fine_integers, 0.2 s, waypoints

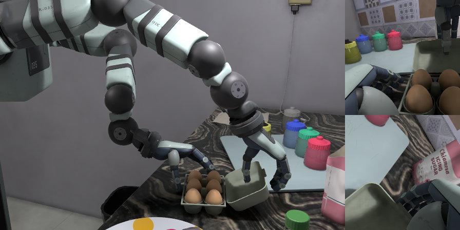R 653 -261 56, -14 2 -99, 99 -10 -14, 40, tips 13 13 104, 18 65 105, 3 65 105, -10 67 102. L 527 -190 20, 46 -53 -71, -85 -49 -19, 81, tips 13 8 104, 18 -85 105, 3 -86 105, -10 -87 102. Camera 480 -899 390, -1 96 -29, 100 0 -1
65346,-26141,5559,-22484,-20348,1341,3979,1275,1297,10423,1764,6524,10543,341,6548,10514,-1041,6655,10227,52739,-19042,2039,23036,-14416,10736,8060,1277,806,10386,1767,-8538,10529,341,-8649,10522,-1049,-8671,10217

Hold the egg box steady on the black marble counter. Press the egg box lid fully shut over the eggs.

65332,-26116,4465,-22553,-20237,1333,4002,1272,1212,10447,1760,6544,10544,340,6620,10536,-1044,6635,10225,52859,-19356,2009,23003,-14412,10749,7241,1276,165,10434,1768,-8064,10518,341,-8164,10522,-1049,-8187,10216
